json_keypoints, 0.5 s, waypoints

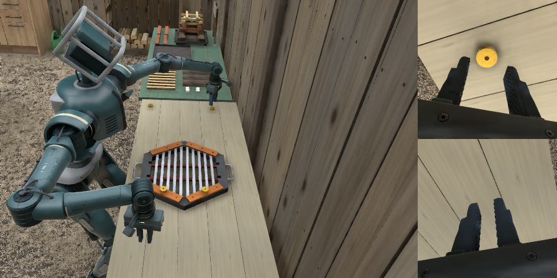R 365 -444 141, -1 0 -100, -100 -1 1, 18. L 469 623 56, 0 0 -100, -34 -94 0, 42. Base. Camera 584 -1095 1037, -6 81 -59, 99 12 7
{"right": {"points": [365.8, -444.2, 260.5, 383.9, -443.4, 140.4, 346.3, -443.7, 140.7]}, "left": {"points": [469.2, 623.3, 176.2, 458.9, 593.6, 56.3, 479.8, 652.4, 56.2]}, "base": [0.0, 0.0, 0.000]}

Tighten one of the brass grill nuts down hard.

{"right": {"points": [365.7, -444.3, 260.4, 383.8, -443.5, 140.3, 346.2, -443.9, 140.5]}, "left": {"points": [469.0, 622.5, 136.1, 459.1, 593.7, 15.9, 479.9, 652.5, 16.3]}, "base": [0.0, 0.1, 0.000]}
